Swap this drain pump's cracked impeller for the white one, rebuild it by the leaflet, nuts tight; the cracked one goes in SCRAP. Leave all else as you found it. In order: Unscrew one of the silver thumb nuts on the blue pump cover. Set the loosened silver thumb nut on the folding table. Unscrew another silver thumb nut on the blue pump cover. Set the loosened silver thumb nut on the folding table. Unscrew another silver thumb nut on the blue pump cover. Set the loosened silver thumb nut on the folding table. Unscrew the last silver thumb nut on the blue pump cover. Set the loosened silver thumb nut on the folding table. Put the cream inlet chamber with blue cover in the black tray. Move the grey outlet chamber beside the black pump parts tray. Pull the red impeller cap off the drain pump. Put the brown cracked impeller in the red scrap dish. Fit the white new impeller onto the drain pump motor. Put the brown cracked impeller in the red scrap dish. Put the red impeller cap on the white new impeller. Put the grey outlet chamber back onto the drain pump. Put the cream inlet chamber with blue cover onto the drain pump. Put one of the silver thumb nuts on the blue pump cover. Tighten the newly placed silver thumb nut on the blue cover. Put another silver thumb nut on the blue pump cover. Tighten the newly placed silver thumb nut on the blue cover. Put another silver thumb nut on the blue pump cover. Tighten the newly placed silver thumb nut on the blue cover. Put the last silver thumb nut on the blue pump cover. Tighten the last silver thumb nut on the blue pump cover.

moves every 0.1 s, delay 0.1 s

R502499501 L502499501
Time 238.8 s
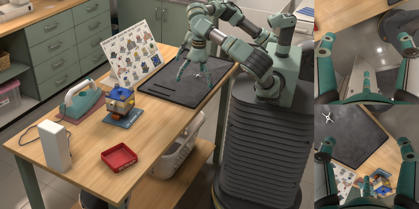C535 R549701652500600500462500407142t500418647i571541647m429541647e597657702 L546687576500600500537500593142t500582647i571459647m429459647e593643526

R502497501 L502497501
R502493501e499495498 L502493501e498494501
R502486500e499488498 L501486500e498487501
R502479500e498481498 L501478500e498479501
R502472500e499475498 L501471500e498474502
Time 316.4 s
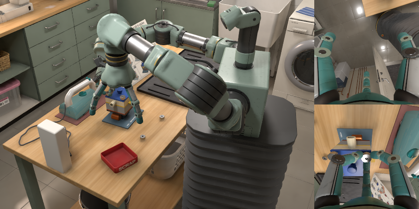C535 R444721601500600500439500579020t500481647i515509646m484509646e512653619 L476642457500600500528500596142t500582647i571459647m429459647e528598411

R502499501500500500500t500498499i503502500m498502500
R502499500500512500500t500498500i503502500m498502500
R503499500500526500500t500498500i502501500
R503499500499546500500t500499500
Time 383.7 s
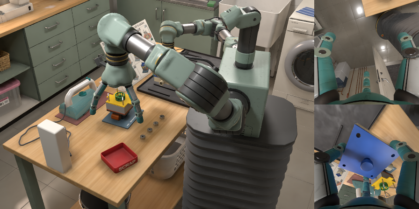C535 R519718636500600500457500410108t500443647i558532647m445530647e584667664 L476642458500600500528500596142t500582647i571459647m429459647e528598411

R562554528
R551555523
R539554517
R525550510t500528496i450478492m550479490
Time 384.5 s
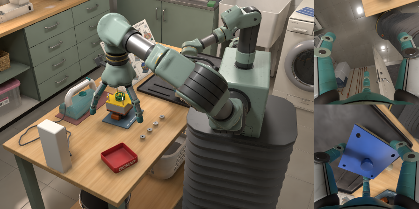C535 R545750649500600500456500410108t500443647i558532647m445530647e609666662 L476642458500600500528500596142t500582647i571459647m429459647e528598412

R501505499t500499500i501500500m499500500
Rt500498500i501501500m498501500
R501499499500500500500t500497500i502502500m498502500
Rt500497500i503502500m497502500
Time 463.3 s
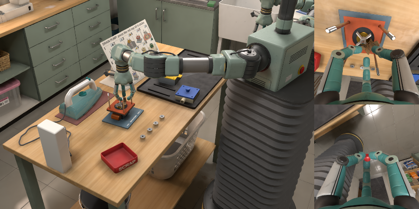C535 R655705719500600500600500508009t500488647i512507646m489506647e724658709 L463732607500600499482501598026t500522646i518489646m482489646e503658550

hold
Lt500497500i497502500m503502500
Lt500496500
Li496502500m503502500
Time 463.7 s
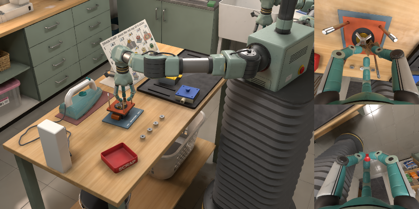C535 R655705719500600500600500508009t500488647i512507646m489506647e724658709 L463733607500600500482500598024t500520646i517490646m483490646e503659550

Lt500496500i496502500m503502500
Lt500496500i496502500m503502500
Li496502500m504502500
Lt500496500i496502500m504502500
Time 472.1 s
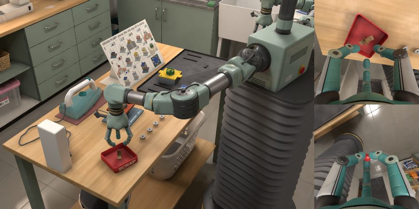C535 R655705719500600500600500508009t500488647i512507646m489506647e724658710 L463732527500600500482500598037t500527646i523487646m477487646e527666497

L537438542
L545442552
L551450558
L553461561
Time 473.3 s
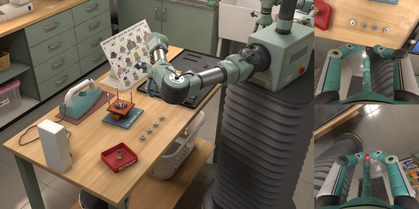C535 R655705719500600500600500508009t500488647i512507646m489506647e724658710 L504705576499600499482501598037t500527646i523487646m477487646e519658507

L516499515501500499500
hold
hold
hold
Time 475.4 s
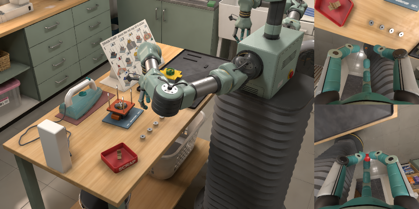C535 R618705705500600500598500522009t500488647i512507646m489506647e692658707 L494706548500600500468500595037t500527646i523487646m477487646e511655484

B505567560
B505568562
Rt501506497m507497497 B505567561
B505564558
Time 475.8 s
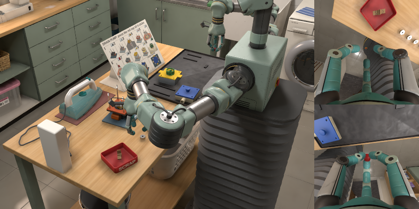C535 R578705682500600500592500538009t500488647i512507646m489506647e652658696 L482705506500600500452500588037t500527646i523487646m477487646e510655446

B505560554
B504553548
B504545541
B503535532
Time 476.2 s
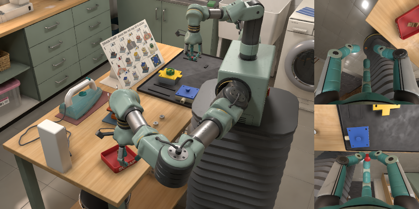C535 R546705655500600500586500552009t500489647i512507646m489506647e616658680 L478706467500600500439500580037t500527646i523487646m477487646e515655412

B503525523
B502514513
hold
hold
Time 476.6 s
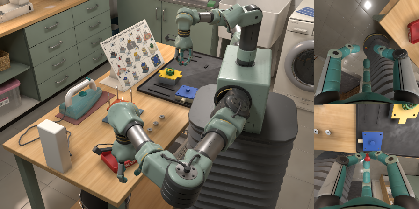C535 R536705644500600500582500557009t500489647i512507646m489506647e601658671 L478706452500600500435500576037t500527646i523487646m477487646e519655396

hold
hold
hold
hold
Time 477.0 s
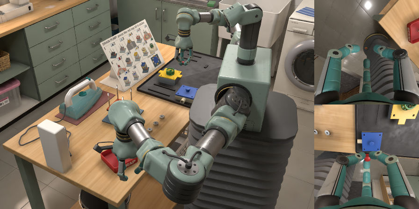C535 R536705645500600500582500557009t500489647i512507646m489506647e600658671 L479705454500600500435500576037t500527646i523487646m477487646e519655396

hold
hold
hold
R496499498
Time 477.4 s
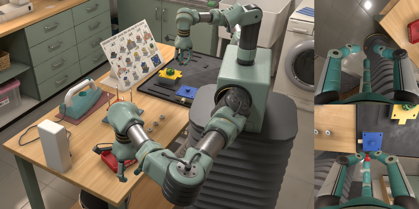C535 R536705645500600500582500557009t500489647i512507646m489506647e600658671 L478706453500600500435500576037t500527646i523487646m477487646e519655396

R489499494
R476499487
R463499481
R449499475
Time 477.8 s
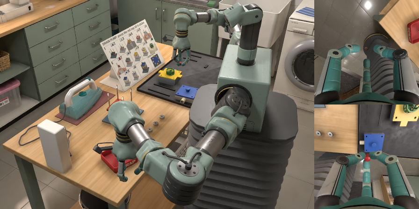C535 R532705643500600500582500557009t500489647i512507646m489506647e597658672 L479705453500600500435500576037t500527646i523487646m477487646e519655396

R439499470
R433498467
R431498465
R430498465
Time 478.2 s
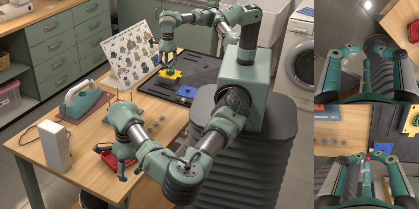C535 R513705634500600500582500557009t500489647i512507646m489506647e577655670 L478706453500600500435500576037t500527646i523487646m477487646e519655396

R430499465500501501500
R430499465t501505497i489495494m508497496
R430501465t501506497i488494493m509496495
R430506466t501507496i487493492m511495494
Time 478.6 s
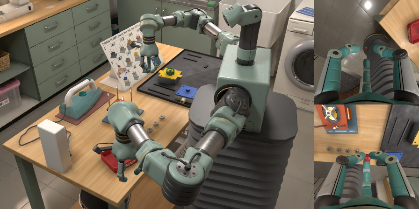C535 R491705624500600500583500556009t500489646i512507646m489506647e553654662 L478706453500600500435500576037t500527646i523487646m477487646e519655396

R431513466t501508496i488494493
R436522469t501508496
R444528472t501508496
R458527479t501507496
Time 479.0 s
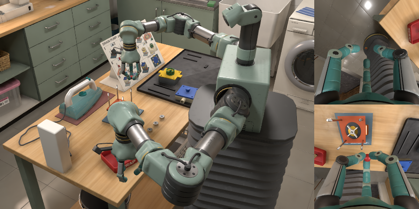C535 R470709613500600500583500556009t500489646i512508646m489506646e534655649 L478706453500600500435500576037t500527646i523487646m477487646e519655396

R471522486
R484513493
hold
hold
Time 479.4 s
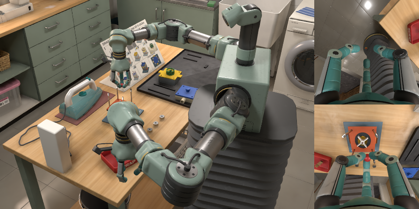C535 R460716609500600500583500556009t500489646i512508646m489506646e524659640 L478706453500600500435500576037t500527646i523487646m477487646e519655396

hold
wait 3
R502499501
R502499502
hold
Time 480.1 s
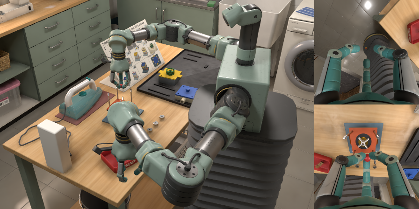C535 R460716608499600500583500556009t500489646i512508646m489506646e524659639 L478706453500600500435500576037t500527646i523487646m477487646e519655396

R502499502t501507497i488493493m511496494
hold
hold
hold
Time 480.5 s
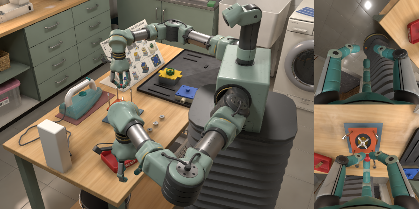C535 R460716609499600500583500556009t500489646i512507646m490506646e524659640 L478706453500600500435500576037t500527646i523487646m477487646e519655396

R500499497
R498499493501500500500
R497501489501500501500
R496504488
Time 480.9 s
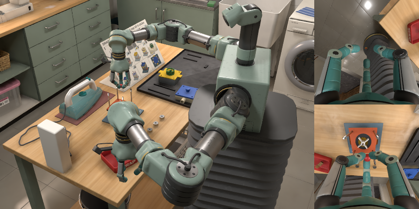C535 R459716608499600500583500556009t500489646i512507646m490506646e523659639 L478706453500600500435500576037t500527646i523487646m477487646e519655396

R497513491501500501500
R499524495
R501534499
R501539501
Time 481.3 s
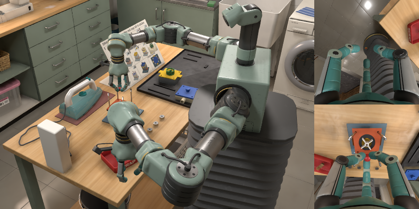C535 R458720605499600502583500556009t500489646i512507646m490506646e522661637 L478706453500600500435500576037t500527646i523487646m477487646e519655396

R502535501
R501526501
R501515500
R502507500
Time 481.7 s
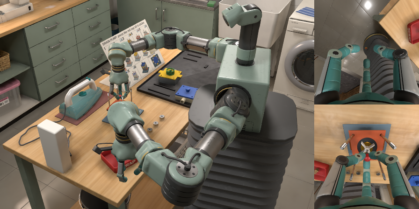C535 R458731605499600502583500556009t500489646i512507646m490506646e521668636 L478706453500600500435500576037t500527646i523487646m477487646e519655396

hold
hold
hold
hold
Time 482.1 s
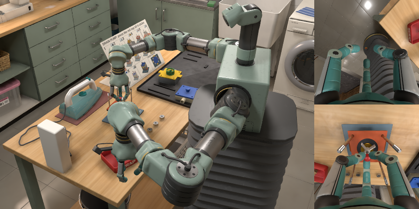C535 R458733605499600502583500556009t500489646i512507646m490506646e522669636 L478706453500600500435500576037t500527646i523487646m477487646e519655396

R501501501
R501503502
R501505502
R502506501
R502506501
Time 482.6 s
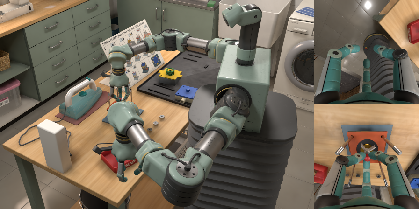C535 R458734605499600502583500556009t500489646i512507646m490506646e522670636 L478706453500600500435500576037t500527646i523487646m477487646e519655396

R502506501
R502506501t501507497m510497495
R501506501
hold
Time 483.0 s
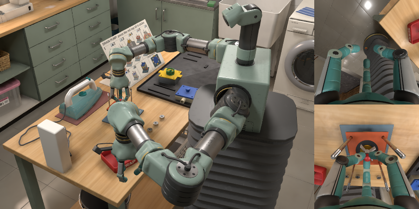C535 R458736605499600502583500556009t500489646i512507646m490506646e522671636 L478706453500600500435500576037t500527646i523487646m477487646e519655396

hold
R502500500500500501500
hold
hold
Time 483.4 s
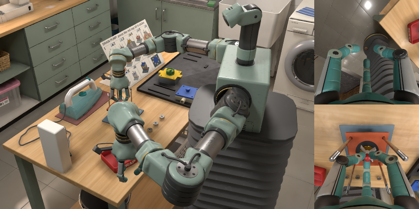C535 R458737605498600502583500556009t500489646i513507646m490506646e522672636 L478706453500600500435500576037t500527646i523487646m477487646e519655396

hold
Rt501509495i484491490m513495493
Rt501510495i485491491
Rt500503499i495497498m505498498
Rt500499500i501501500m499500500
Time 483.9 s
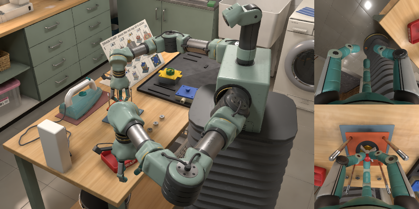C535 R458737605498600502583501556008t500489646i513507646m490506646e522672636 L478706453500600500435500576037t500527646i523487646m477487646e519655396

Rt500497500i502501500m498501500
R501499501t500496500i502502500m497502500
R501496501i502502500m497502500
R501491501499500499500t500497500m497502500
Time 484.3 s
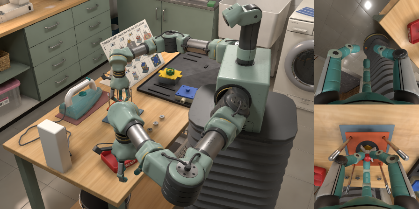C535 R458737605498600502583501556014t500486646i515508646m488507646e522672636 L478706453500600500435500576037t500527646i523487646m477487646e519655396

R501486502t500498500i499500500
R502484502t500504500i497498500m503498500
R502484502499500499500i496498500
R502487502t500505500i496498500
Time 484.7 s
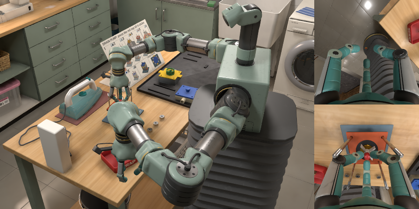C535 R458735606499600501583500556017t500484646i515509646m486508646e522670637 L478706453500600500435500576037t500527646i523487646m477487646e519655396

Rt500505500i496498500m504498500
R501494501t500505500i496498500m504498500
Rt500505500i496498500m504498500
Rt500505500i496497500m504497500
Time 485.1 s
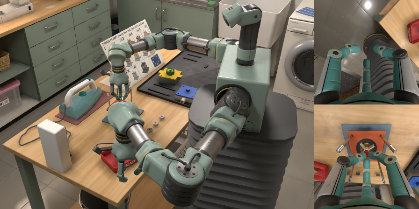C535 R458732606500600500583500556005t500491647i511506646m491506646e522668637 L478706453500600500435500576037t500527646i523487646m477487646e519655396

R502500500i496497500m504497500
R502502501i496497500m504497500
R502504501i497498498m503498498
R501505501t500506497i494497496m506496496
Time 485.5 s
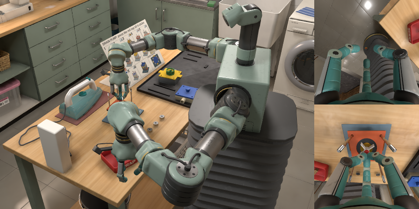C535 R458732606500600500583500556000t500493648i508505648m493505648e522668637 L478706453500600500435500576037t500527646i523487646m477487646e519655396

R501505501m506496496
R501505500
R502505500
R502506501t500508496i492495496m509494495
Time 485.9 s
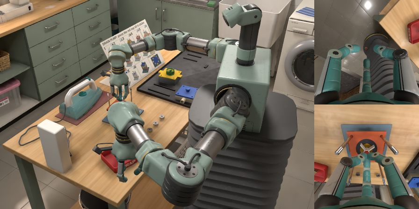C535 R458733606500600500583500556000t500494647i507505647m494505647e522669637 L478706453500600500435500576037t500527646i523487646m477487646e519655396

hold
hold
hold
R502501501 L501495501
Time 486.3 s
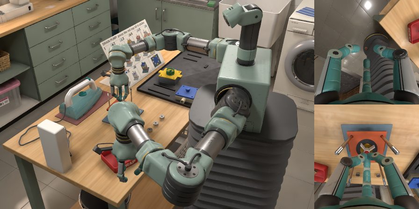C535 R458733606499600500583500556000t500494647i507505647m494505647e522670636 L479706453500600500435500576037t500527646i523487646m477487646e519655396

R502495501 L501490502
R502483501 L500484507
R502469501t500507497i493495496m507495496 L498480514500501500500
R502455501t500489503i508504502m492503502 L495483528500502500500
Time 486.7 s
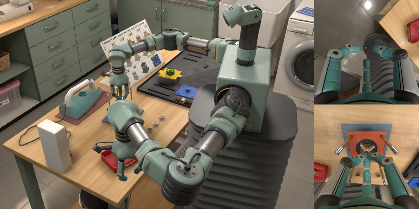C535 R458733606500600500583500556000t500494647i507505647m494505647e522669637 L478704453500600500435500576037t500527646i523487646m477487646e519654396

R503449501t500455506i537521506m462521506e500473500 L492488541500503500500
R504451502t500436501i557532500m443532500 L489494556500505500500
R505459505t500444496i551529496m449529496 L486499567500505500500
R508472510500499500500t500468493i531518493m469518493 L484506574500506500500
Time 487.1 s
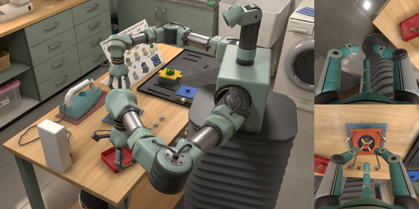C535 R458719606499600500583500556069t500455653i536521653m464521653e522661637 L476700464500600500437500578037t500527646i523487646m477487646e510649403

R512483516500497500500 L484516577500506500500
R516491521500496500500i504503499 L484528577501506500500
R520496525500496500500 L485539577501506501500
R521498527499496500500 L484547577501506501500
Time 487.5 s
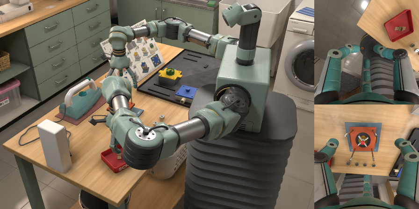C535 R461712610499600501582500558137t500424647i566538646m434538647e525656641 L470704486501600499442501582037t500527646i523487646m477487646e493646420

R522499527500495500500 L484553577501506501500
R522499528500495500500 L485556574501506500500
R522499527500495500500 L486558568501505500500
R521498527500495500500 L489558555501504501500
